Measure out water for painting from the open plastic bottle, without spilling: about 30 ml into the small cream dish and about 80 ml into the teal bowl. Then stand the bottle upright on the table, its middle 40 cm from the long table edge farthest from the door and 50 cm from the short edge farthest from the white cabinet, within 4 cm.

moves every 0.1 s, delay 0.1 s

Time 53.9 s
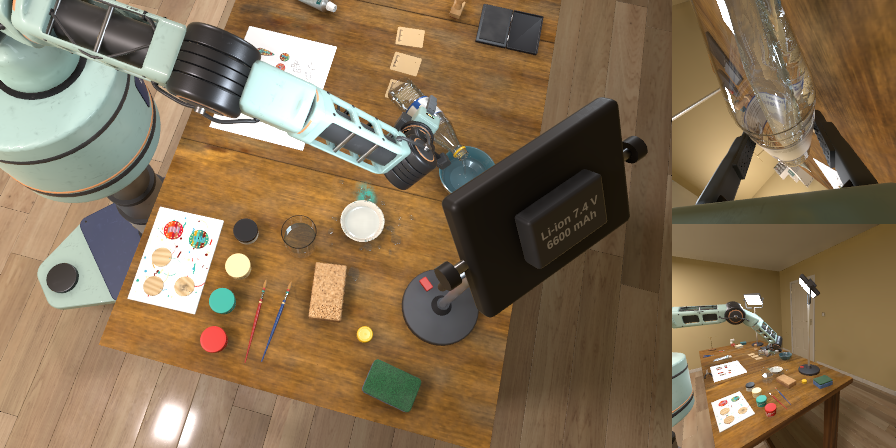C572 R544751396524558577452577458059e455658356

R500506498492500494500
R501505498490500493500
R500500498488500492500
R500495499488500491500
R500491499487500490500
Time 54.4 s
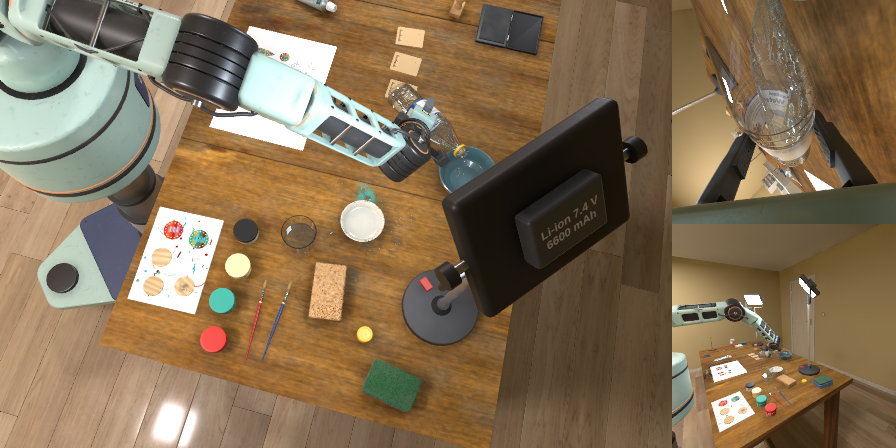C572 R545753395530565570458575449059e455653357

R500488499487500490500
R499487497487501491500
R497487496488503492500e490472494
R494489494491508493500
R491491491494512495500
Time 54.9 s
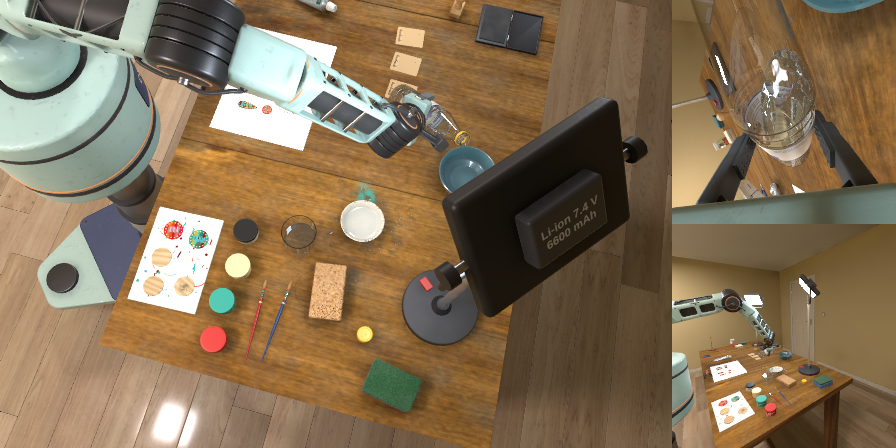C572 R545749394540573556467568435059e452640357

R487494486497517497500
R484497484499520499500
R482499482500522500500
R481499481501522501500
R480499481501522501500
